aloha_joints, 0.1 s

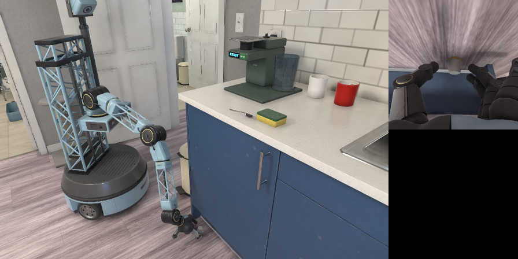R joints 22 102 -22 59 -85 -53 -55, 744 -289 42, 41 43 -81, -70 71 1, 70, tips 0 -46 176, 30 126 155, 0 46 178, -30 47 178. Torso joints 156. Camera 988 -1391 1319, -18 88 -45, 98 19 -3
[0.392, 1.772, -0.390, 1.028, -1.479, -0.921, -0.957, 0.46, 0.000, -0.046, 0.176, 0.030, 0.126, 0.155, 0.000, 0.046, 0.178, -0.030, 0.047, 0.178, 0.156]

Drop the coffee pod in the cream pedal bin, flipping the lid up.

[0.367, 1.792, -0.395, 0.995, -1.481, -0.888, -0.921, 0.46, 0.000, -0.047, 0.176, 0.030, 0.127, 0.155, 0.000, 0.046, 0.178, -0.030, 0.046, 0.179, 0.156]
